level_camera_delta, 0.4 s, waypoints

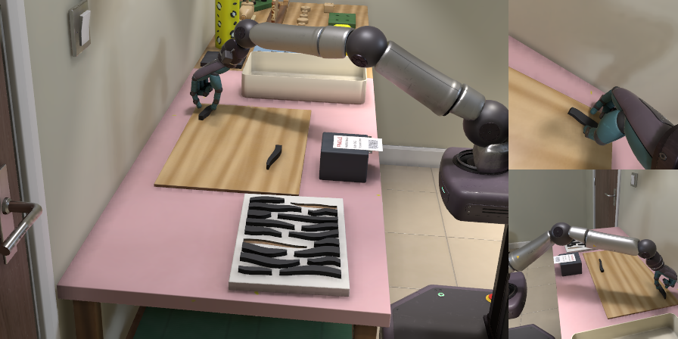R -118 736 1989, 0 100 0, -97 0 26, 14, tips 15 26 125, 15 68 125, 6 44 74, -10 40 67, -21 39 60. Base. Camera 774, 1 42 91, 100 -2 0

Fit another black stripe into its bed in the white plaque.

R500511500500500500492t500506500i500496501m501500500r500501499l500500499
